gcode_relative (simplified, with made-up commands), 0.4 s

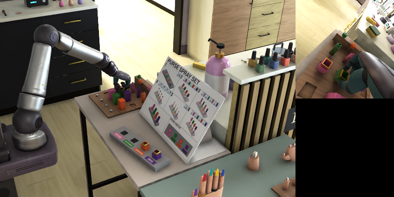R 592 268 44, 0 0 -100, 100 5 0, 12, tips 15 26 124, 15 64 125, 6 43 72, -10 40 64, -21 39 58. Base. Camera -84 -1344 1033, 39 76 -51, 89 -45 1

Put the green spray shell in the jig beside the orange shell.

G91 G1 X-0.9 Y-3.2 Z39.6 A-0.1 B0.1 C0.5 S0.0
M100 (thumb) 0.6 5.0 -1.3
M100 (index) 1.4 -4.2 -1.4
M100 (middle) 0.1 0.2 -3.5
M100 (ring) 0.1 -0.1 -3.3
M100 (little) 0.3 0.1 -2.7
